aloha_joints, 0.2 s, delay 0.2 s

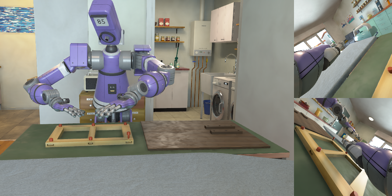R joints 36 59 -28 118 60 -26 -4, 495 -165 890, 37 31 -88, 67 56 48, 30, tips 55 104 74, 27 143 97, 4 153 102, -17 145 98. L joints 104 24 -89 63 58 -18 26, 745 28 952, 40 -24 -88, -75 46 -47, 28, tips 58 -103 74, 27 -143 98, 4 -149 107, -17 -144 99. Torso joints 421. Base. Camera 1775 82 1243, -98 8 -17, 8 100 1
[1.822, 0.421, -1.545, 1.097, 1.004, -0.318, 0.458, 0.29, 0.058, -0.103, 0.074, 0.027, -0.143, 0.098, 0.004, -0.149, 0.107, -0.017, -0.144, 0.099, 0.637, 1.038, -0.484, 2.068, 1.039, -0.447, -0.066, 0.31, 0.055, 0.104, 0.074, 0.027, 0.143, 0.097, 0.004, 0.153, 0.102, -0.017, 0.145, 0.098, 0.421, 0.000, 0.000, 0.000]

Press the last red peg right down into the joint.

[1.785, 0.407, -1.541, 1.065, 0.985, -0.286, 0.452, 0.31, 0.055, -0.104, 0.074, 0.027, -0.144, 0.097, 0.004, -0.154, 0.102, -0.017, -0.144, 0.098, 0.636, 1.038, -0.484, 2.068, 1.039, -0.447, -0.066, 0.31, 0.055, 0.104, 0.074, 0.027, 0.143, 0.097, 0.004, 0.153, 0.102, -0.017, 0.145, 0.097, 0.421, 0.000, 0.000, 0.000]
